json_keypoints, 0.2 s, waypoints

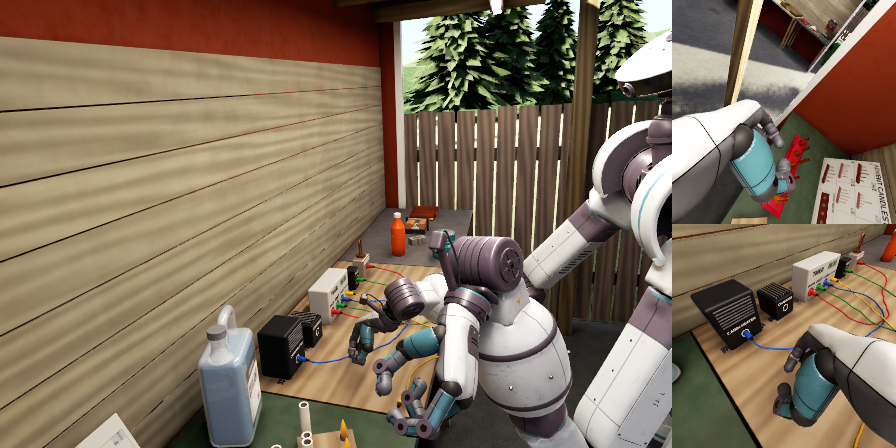R 713 -7 878, 33 40 -85, 48 -85 -21, 10, tips 24 36 133, 26 80 135, 9 54 93. L 485 545 1197, 78 30 -54, 54 -77 34, 10, tips 24 -37 133, 26 -80 135, 9 -54 92. Base. Camera 355 1034 1599, 33 -90 -28, -94 -32 -7
{"right": {"points": [672.8, -54.8, 980.7, 705.4, 6.2, 881.5, 720.0, -19.4, 875.1], "thumb": [24.1, 36.4, 133.4], "index": [26.1, 79.7, 135.3], "middle": [8.8, 54.2, 92.9]}, "left": {"points": [391.3, 508.3, 1261.8, 493.5, 533.3, 1202.1, 477.4, 556.4, 1191.8], "thumb": [23.9, -36.7, 133.3], "index": [25.9, -79.7, 135.4], "middle": [8.9, -54.5, 92.3]}, "base": [0.0, 0.0, 0.000]}

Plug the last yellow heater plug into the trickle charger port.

{"right": {"points": [647.7, -52.8, 979.2, 672.1, 10.3, 878.9, 691.2, -12.7, 873.7], "index": [26.1, 79.6, 135.3], "middle": [8.4, 54.5, 92.5]}, "left": {"points": [391.6, 508.3, 1262.5, 493.6, 533.1, 1202.4, 477.4, 556.4, 1192.0], "thumb": [23.9, -36.4, 133.7], "index": [25.6, -79.7, 135.3], "middle": [8.9, -54.5, 91.8]}, "base": [0.4, 0.0, 0.001]}
